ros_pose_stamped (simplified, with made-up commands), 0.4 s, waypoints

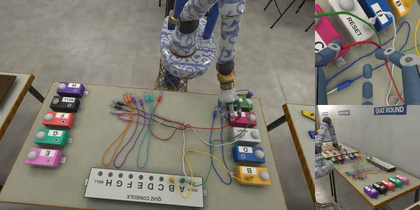R 476 242 110, 58 31 -75, 50 -87 3, 49, tips 0 -56 152, 21 11 145, -15 9 144. Base. Camera 857 -108 844, -49 -1 -87, -7 100 3
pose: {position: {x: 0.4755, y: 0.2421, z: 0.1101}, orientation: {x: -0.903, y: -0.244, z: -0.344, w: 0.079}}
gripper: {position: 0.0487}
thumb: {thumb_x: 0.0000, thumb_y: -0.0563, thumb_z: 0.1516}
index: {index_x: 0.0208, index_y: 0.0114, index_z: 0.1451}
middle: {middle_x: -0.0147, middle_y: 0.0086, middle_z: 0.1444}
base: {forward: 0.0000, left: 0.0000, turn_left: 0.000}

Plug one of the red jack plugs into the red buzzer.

pose: {position: {x: 0.4731, y: 0.2347, z: 0.1137}, orientation: {x: -0.901, y: -0.249, z: -0.342, w: 0.089}}
gripper: {position: 0.0200}
thumb: {thumb_x: 0.0000, thumb_y: -0.0122, thumb_z: 0.1424}
index: {index_x: 0.0113, index_y: 0.0067, index_z: 0.1414}
middle: {middle_x: -0.0082, middle_y: 0.0051, middle_z: 0.1418}
base: {forward: 0.0000, left: 0.0002, turn_left: 0.001}
